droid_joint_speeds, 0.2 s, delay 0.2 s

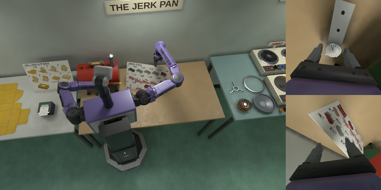R joints 139 83 47 93 -46 -117 14, 455 -516 322, 0 0 -100, -55 84 0, 74. L joints 84 19 62 99 -82 -72 26, 405 27 55, 0 0 -100, 98 18 0, 68. Torso joints 796. Base. Camera -503 -68 1591, 46 -14 -88, -30 -95 0

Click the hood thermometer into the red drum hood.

[0.00, 0.00, 0.00, 0.00, 0.00, 0.00, 0.00, 0.21, 0.00, 0.00, 0.00, -0.01, 0.00, 0.00, 0.00, 0.59, 0.000, 0.000, 0.000, 0.00]
